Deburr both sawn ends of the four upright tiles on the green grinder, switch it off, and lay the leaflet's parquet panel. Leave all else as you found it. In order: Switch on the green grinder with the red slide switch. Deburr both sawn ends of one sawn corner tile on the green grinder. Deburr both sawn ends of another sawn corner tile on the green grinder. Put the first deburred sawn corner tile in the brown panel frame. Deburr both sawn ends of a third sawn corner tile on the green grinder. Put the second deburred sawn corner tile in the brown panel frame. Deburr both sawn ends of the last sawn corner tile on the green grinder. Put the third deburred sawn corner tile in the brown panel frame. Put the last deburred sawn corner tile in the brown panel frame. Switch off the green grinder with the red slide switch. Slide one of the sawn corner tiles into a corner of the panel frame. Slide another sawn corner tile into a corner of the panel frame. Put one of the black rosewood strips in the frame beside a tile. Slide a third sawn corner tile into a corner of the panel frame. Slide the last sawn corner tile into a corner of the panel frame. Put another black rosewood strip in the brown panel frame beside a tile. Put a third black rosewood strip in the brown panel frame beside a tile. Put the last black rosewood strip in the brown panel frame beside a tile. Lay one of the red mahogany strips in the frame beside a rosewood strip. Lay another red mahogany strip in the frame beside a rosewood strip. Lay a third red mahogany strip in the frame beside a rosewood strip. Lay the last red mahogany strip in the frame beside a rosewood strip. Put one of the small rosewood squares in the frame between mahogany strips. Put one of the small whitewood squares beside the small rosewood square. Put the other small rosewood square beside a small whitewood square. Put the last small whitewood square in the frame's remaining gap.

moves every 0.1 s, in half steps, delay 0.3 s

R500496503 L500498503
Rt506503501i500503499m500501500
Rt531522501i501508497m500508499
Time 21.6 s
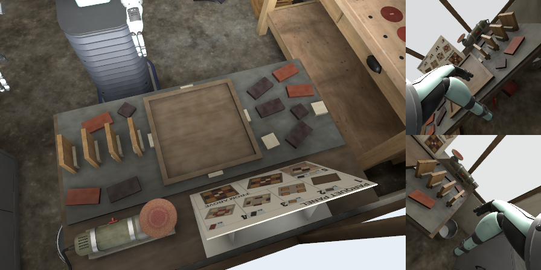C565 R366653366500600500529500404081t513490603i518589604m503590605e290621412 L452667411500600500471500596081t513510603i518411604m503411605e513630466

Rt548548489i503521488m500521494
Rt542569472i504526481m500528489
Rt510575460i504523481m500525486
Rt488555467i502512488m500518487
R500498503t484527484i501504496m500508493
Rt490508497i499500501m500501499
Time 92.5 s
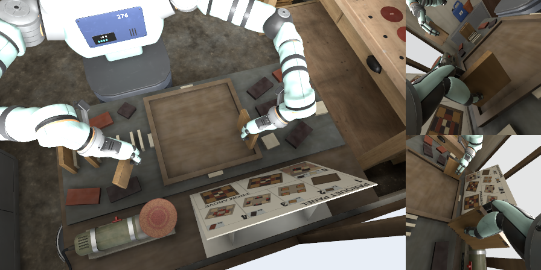C565 R459659305497600502597504476009t512529605i520551605m506551605e367626323 L543691339495600500594505535009t513473604i521451605m506452605e562649417

R566504417495546510500
R543516446494536508500
R516526475494524505500
R500520492496512501500
R494508500497504500500t503517494
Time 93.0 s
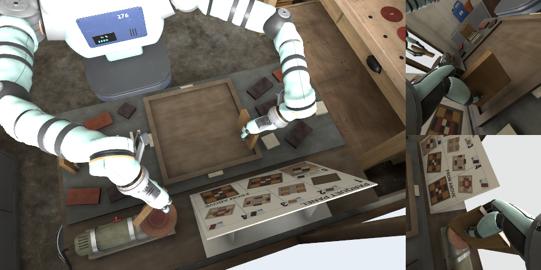C565 R481660278486599507572515432009t512529605i520551605m506551605e408622329 L543691339495600500594505534009t513473604i521451605m506452605e562648417

hold
hold
Lt502484494i498507497m499507497
hold
R494496503
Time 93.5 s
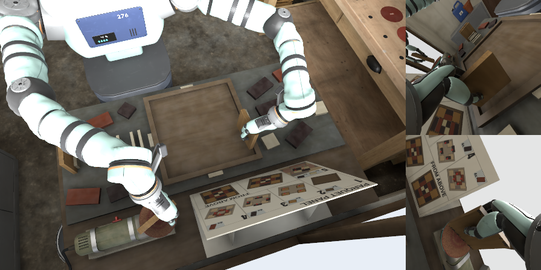C565 R482664276485599506566515427009t513529605i520551605m506551605e410624330 L543691339495600500594505534009t513473604i521451605m506452605e562648417

R491496502
R491496502
hold
hold
hold
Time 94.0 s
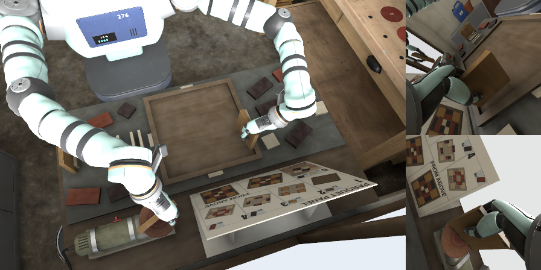C565 R482664276484599506566515427009t513529605i520551605m506550605e410624330 L543691339495600500594505535009t513473604i520451605m505451605e562648417

Rt501517494
hold
hold
R496500501500500503500
R497508500500500506500
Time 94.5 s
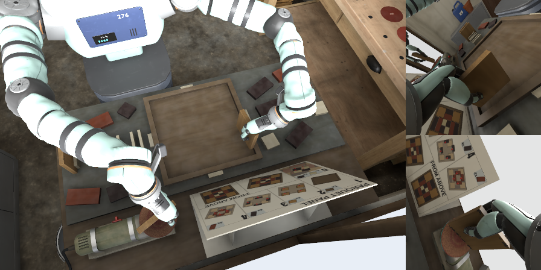C565 R481664276484599506566515427009t513529605i520551605m506550605e410624329 L543691339495600500594505534009t513473604i520451605m505451605e562648417

R499510501500500508500 Lt501485495
R496508501
R494504503
R493502504
hold
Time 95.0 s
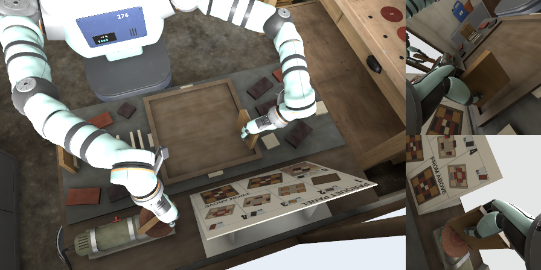C565 R482666275481598506566518427009t513529605i520551605m506550605e413625331 L543691339495600500594505534009t513473604i520451605m505451605e562648417

hold
R497500503
hold
hold
hold
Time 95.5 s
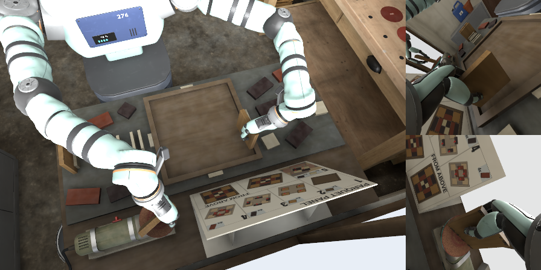C565 R481667275480598506566518427009t513529605i520551605m506551606e413625331 L543691339495600499594505534009t513473604i520451605m505451605e562648417

hold
R494500503
Rt505517494i499495498m499489495
R496498504500500500500
hold
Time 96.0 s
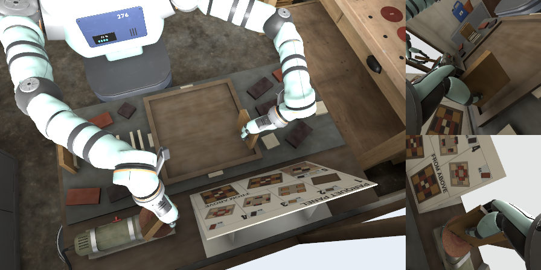C565 R481667275480598506566518427009t511529605i520550605m506552606e413625331 L543691339495600500594505534009t513473604i520451605m505451605e562649417

R497500503
hold
hold
R496496504t507517494m498488494
R494492503497500497500
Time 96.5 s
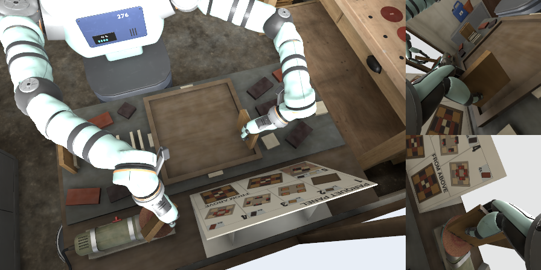C565 R481667275479598506566518427009t510530605i519550605m506552606e413625331 L543691339495600499594505534009t513473604i520451605m505451605e562649417

R493488504489500491500
R491486508481500482500m500491495
R488486511475500474500t501517494i499493498m500493497
R485488513473500470500
R486490515473498470500t498517493 Lt500484495i499507498
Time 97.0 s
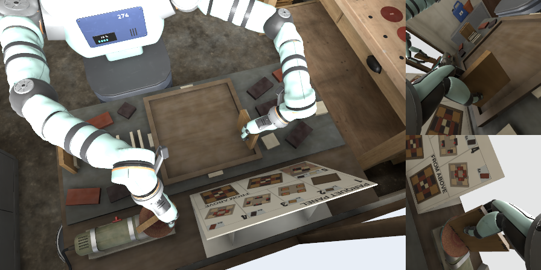C565 R481667275482598503566514426009t515529605i519552605m504549605e409625329 L543691339494600500594505534009t513473604i520451605m505451605e562649417

R486492515476498473500
R489494512480500478500
R492496509487500485500
R497496505493500493500
R497496503
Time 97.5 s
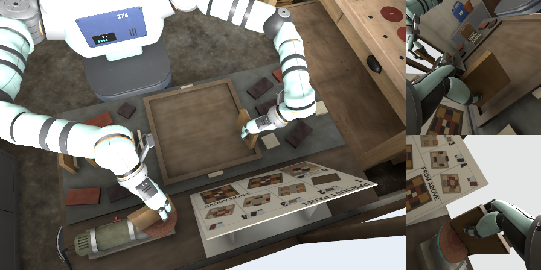C565 R479664277508597478566479428009t515530605i519552605m504549605e388624323 L543691339495600499594505535009t512473604i521451605m505451605e562649417

Rt498517494
hold
hold
hold
hold
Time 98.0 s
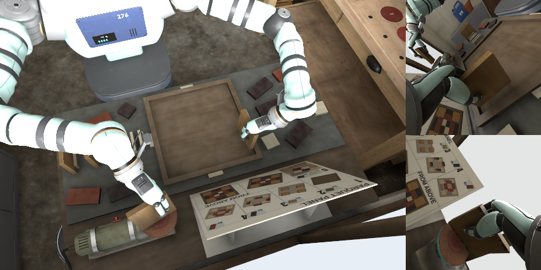C565 R479664278514595472564469429009t515529605i519552605m504550605e384626323 L543691339495600500594505534009t512473604i521451605m505451605e562649417

hold
R496500498501498499500
R495506497502498496500t498517494
R495508497502498496500
R495506497
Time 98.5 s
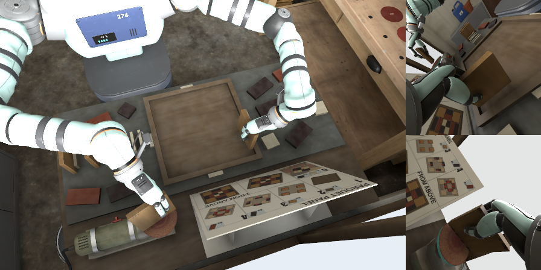C565 R479664278514595472564470429009t514529605i519552605m504550605e384626323 L543691339495600500594505534009t512473604i521451605m505451605e562649417

R496502498501500499500
hold
Lt502484494
hold
R497498503
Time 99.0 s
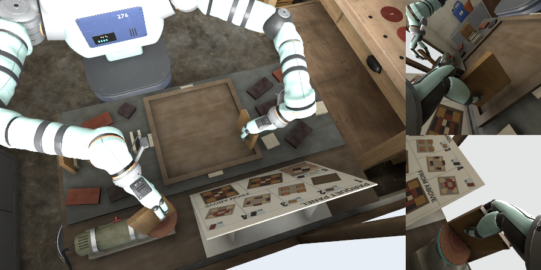C565 R478666277517595474564469430009t513529605i519551605m504550605e383628322 L543691339495600500594505534009t512473604i521451605m505451605e562649417

R499500501
hold
R496498501
R496498501
R497498503
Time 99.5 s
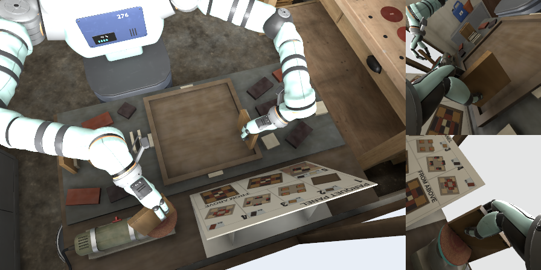C565 R479667277517595474564469429009t511529605i519551605m504551605e383628322 L543691339495600500594505535009t513472604i521451605m505451605e562649417

R499500501
hold
R497500500m500490496
hold
R497500503
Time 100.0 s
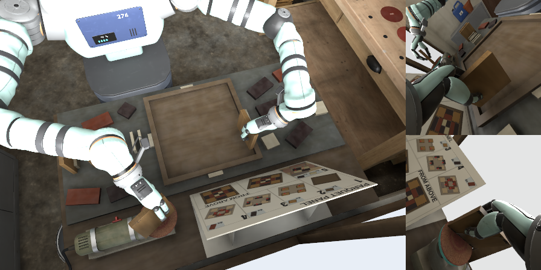C565 R479667277517595474564469429009t510529605i519550605m504552606e383629322 L543691339495600499594505534009t513472604i521451605m505451605e562649417

hold
Rt504517494i500496499m500489495
hold
R497488500
R499476499
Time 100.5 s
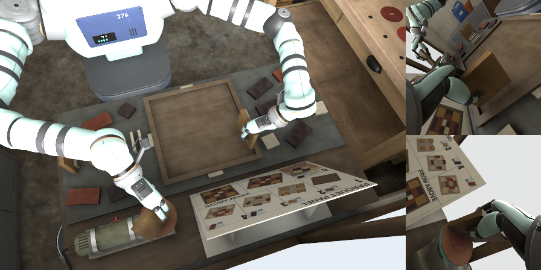C565 R479667277517595474564469430009t509529605i519549604m505552606e383629322 L543691339495600499594505534009t513472604i521451605m505451605e562649417

R499472499
R499474501
R499482501499500499500
hold
Rt503517494i499494498
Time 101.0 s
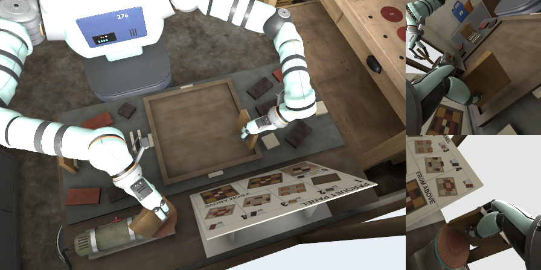C565 R479664276517595474564469429009t511529605i520550605m506551606e384627323 L543691339495600500594505534009t513472604i521451605m505451605e562649417

R496496501
hold
hold
hold
hold
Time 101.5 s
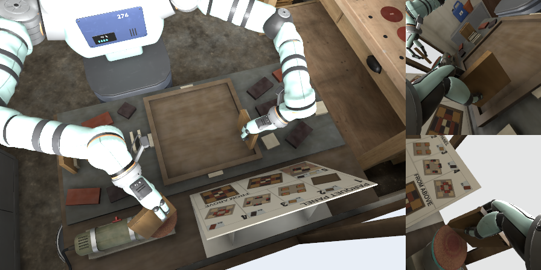C565 R479663276517595474564469430009t512529605i520550605m506551605e384627323 L543691339495600500594505534009t513472604i521451605m505451605e562649417

hold
hold
L496506501500504500500
L496516501500508500500
L499520501500510500500
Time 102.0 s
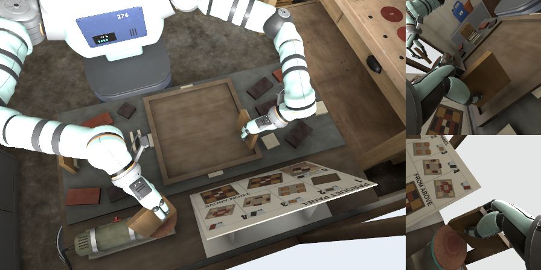C565 R479663276517595474564469430009t513529605i520551605m506551605e384627323 L543691339495600500594505535009t513472604i521451605m505451605e562649417

L499520501500510500500t502488496i499506498m499506498
L497512503499508499500t501496499i500502499m500502499
L497504503t500501500i500499500m500499500
Lt500501500i500499500m500499500
Lt500501500i500498500m500498500
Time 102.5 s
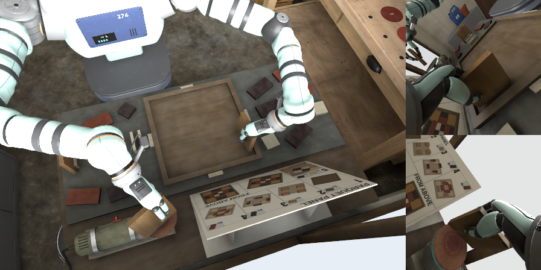C565 R479663276517595474564469430009t513529605i520551605m506551605e384627323 L543696339494600500596506527009t513473604i521451605m505451606e561652415

L497494503t500502500i500497500m500498500
L496488504t500505500i500493500m500493500
L494472511502498496500t500507500i499492500m500492500
L492456521502496493500t500505500e510464518
L492450524500496494500t500502500e510462520
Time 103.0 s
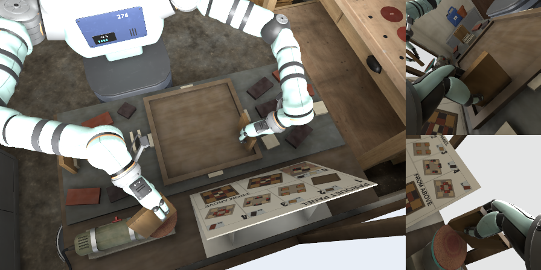C565 R479663276518595474564469430009t513529605i520551605m506551605e384627323 L543696339495600500596505526015t513476604i521447606m505448606e561651415

L489454521502498493500e506470513
L481472509504498486500e501480499
L470492497507500481500e495494480
L458504489508500476500
L448512487509500474500
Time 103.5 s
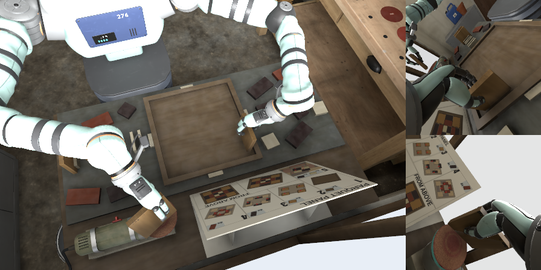C565 R479663276517595474564469430009t513529605i520551605m506551605e384627323 L541686343502600501596498529028t513481604i520440606m505441606e563643419

L445518487509500471500
L448524487507500469500
L454530490507500469500m500500499
L459536491509500471500
L466540492507502472500
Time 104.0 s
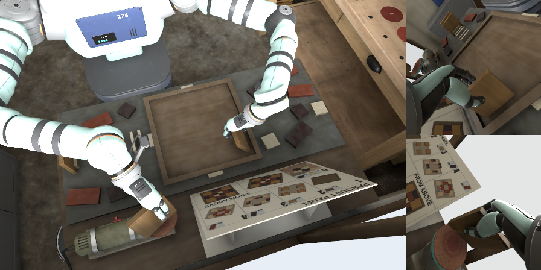C565 R479663276517595474564469430009t513529605i520551605m506551605e384627323 L532689341523597508593475528028t513481604i520440606m505440606e561643412

L473538494506502473500
L482530498505500479500
L486520499504500486500i500501500
L483510499502500493500
L479500497500500497500
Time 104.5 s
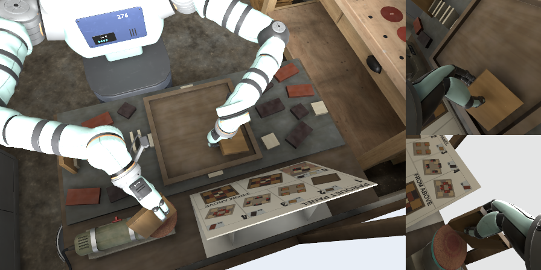C565 R479663276517595474564469430009t513529605i520551605m506551605e384627323 L523700338549586515582449525028t513481604i520440606m505440605e555645399

R498486504 L482488498
R498474504 L486474496
R500456506503500497500 L490448498
R502440509509500495500 L492428500t500503500i500497500m500497500
R505430514522500486500 L493428501t500505500i500495500m500495500
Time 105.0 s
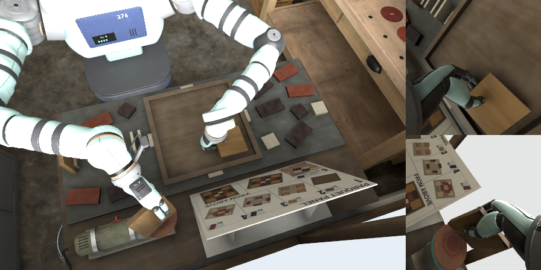C565 R479661276518595474564469430009t513529605i520551605m506551605e384625323 L518702337555582517578443524028t513481604i520441606m505440605e552645393

R507430520537502475500 L496436501500498500500
R509434522549502467500 L499436499497492503500
R510436523559504461500 L500432497491482508500
R511438525562504458500 L502430496484466515500
R513440526563502457500 L503428495476454521500
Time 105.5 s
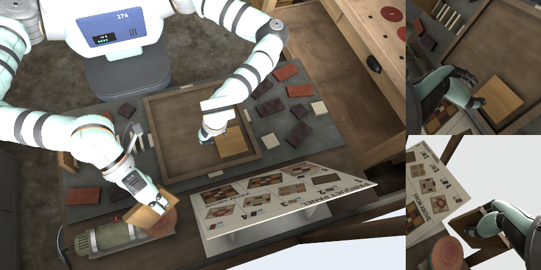C565 R481647279528596490560474424009t513529605i520551605m506550605e384620324 L517686336555582517578443524036t513485604i520437606m505436605e552636393

R513440529563502457500 L504428496470442532500
R513442529562504458500 L506430495467436541500
R514444531562504458500 L506430495468436545500
R515444529563502457500m499492496 L506430495469438549500
R514444531563502457500e504530496 L506432495473440554500
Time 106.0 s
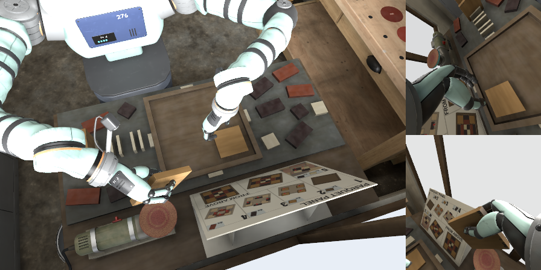C565 R486628288564564542552504415009t513529605i520551605m506550605e383624323 L517666334528595515569469566038t513486604i520436606m505435605e559627406

R514446531562502458500e499530499 L506434495477444555500
R514448531560504459500 L506436495480448556500
R514454531555504462500 L505436493483448556500
R509464525540502472500 L503436495488450559500
R503478516525500483500 L502436496491452559500
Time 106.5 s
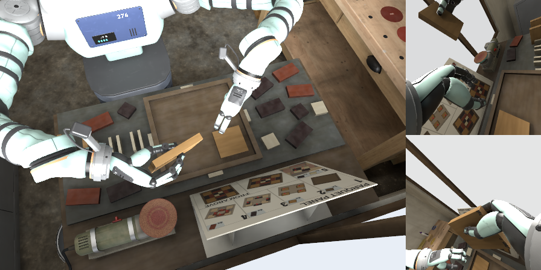C565 R491613296579509561556529423009t513529605i520551605m505550605e383629322 L518650332482598495529510595038t513486604i520436606m505435605e563625421

R500488508 L500436494495452558500
R498496504503500497500 L499436493500452559500
L499436493507452558500
L499438493511452557500
R496496501 L497436494515452553500
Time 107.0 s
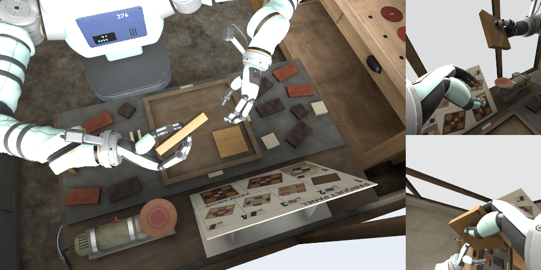C565 R494604300578473556562540433009t513529605i520551605m505550605e383635322 L518630329441572464467519593038t513486604i520436606m505435605e563619434

L496434493520456546500
L492434488519464536500
L485438484516472526500
L475452474509482516500
L468468467504490507500
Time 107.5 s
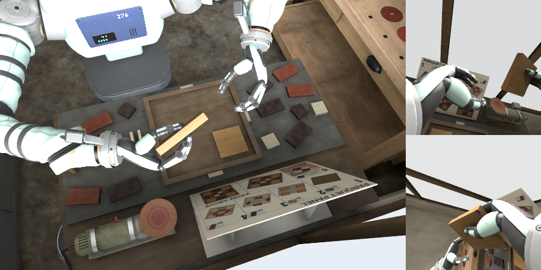C565 R494604300578472556562540433009t513529605i520551605m505550605e383635322 L518612325432546443430482569038t513486604i520436606m505435605e561614428

L470486473
L478498485
Rt500517494m500492497 L488500495
hold
hold
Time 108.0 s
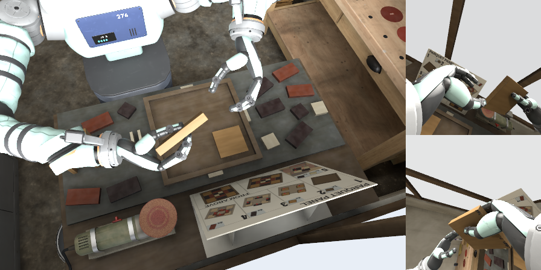C565 R494604300578472556562540433009t513529605i520551605m505550605e383635322 L512604318434543439425470559038t513486604i520436606m505435605e558611416

L499498501
hold
hold
L497498503
hold
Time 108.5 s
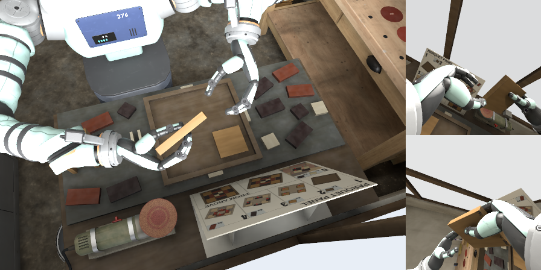C565 R494604300578472556562540433009t512529605i520551605m506551606e383635322 L511604317434543438425470559038t513486604i520436606m505435605e558611415

hold
Rt502517494m499491496
hold
L496498501
hold
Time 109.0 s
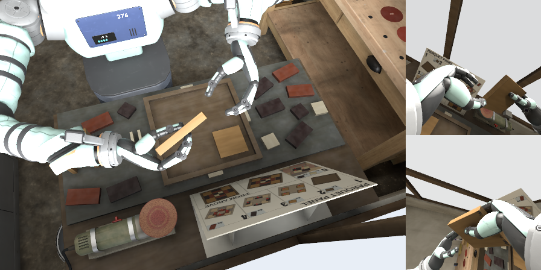C565 R494604300578472556562540433009t512529605i520551605m506551606e383635322 L511605317434543438425470559038t513486604i520436606m505435605e558611415

hold
L492500497499502501500
L485504492498502504500
L473512481497504505500
L462518472495504507500
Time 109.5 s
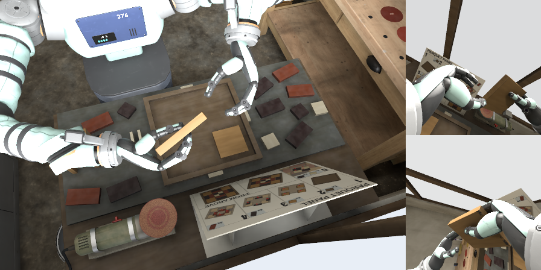C565 R494604300578472556562540433009t512529605i520551605m505551606e383635322 L511605317434543438425470560038t513486604i520436606m505435605e558612415

L454522469
L451522469t500497500i500504500m500502500
L452516470t500494500i500506500m500504500
L457514476i500506500m500504500
L471508486t500495500i500506500m500504500
